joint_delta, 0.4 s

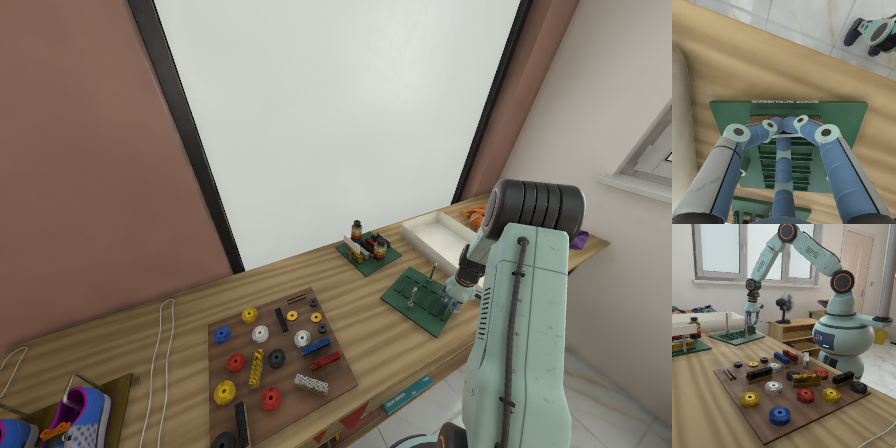R joints 52 43 102 7 27 -138, 307 -423 63, 4 -7 -100, 20 98 -6, 2, tips 0 -8 146, 6 2 146, -11 6 147. Torso joints 311. Base. Camera 49 172 780, 73 -36 -58, -44 -90 0

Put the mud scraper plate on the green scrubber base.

R519533450561564432498t500508496i490495494m512492493 B500500500
